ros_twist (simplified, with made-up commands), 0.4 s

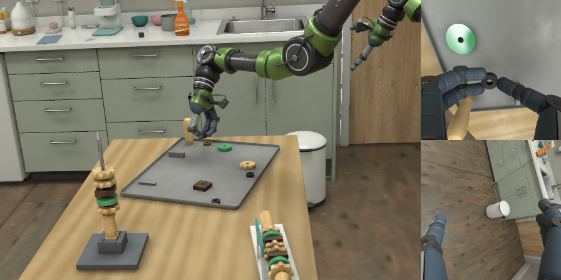R 496 -231 240, 83 -12 -54, 38 -58 72, 126, tips 0 -75 146, 12 74 147, -12 74 147. L 612 346 55, 1 0 -100, -29 96 0, 13, tips 0 16 129, 12 -14 131, -12 -15 130. Base. Camera -695 1393 675, 72 -59 -35, -65 -76 -6

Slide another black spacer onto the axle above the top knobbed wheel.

right_twist: {linear: {x: 0.000, y: 0.000, z: 0.000}, angular: {x: 0.00, y: 0.00, z: 0.00}}
right_gripper: {position: 0.126}
right_thumb: {thumb_x: 0.000, thumb_y: 0.000, thumb_z: 0.000}
right_index: {index_x: 0.000, index_y: 0.000, index_z: 0.000}
right_middle: {middle_x: 0.000, middle_y: 0.000, middle_z: 0.000}
left_twist: {linear: {x: -0.100, y: 0.174, z: 0.118}, angular: {x: -0.01, y: 0.01, z: 0.21}}
left_gripper: {position: 0.010}
left_thumb: {thumb_x: 0.000, thumb_y: 0.000, thumb_z: 0.000}
left_index: {index_x: 0.000, index_y: 0.000, index_z: 0.000}
left_middle: {middle_x: 0.000, middle_y: 0.000, middle_z: 0.000}
cmd_vel: {linear: {x: 0.000, y: 0.000}, angular: {z: 0.000}}
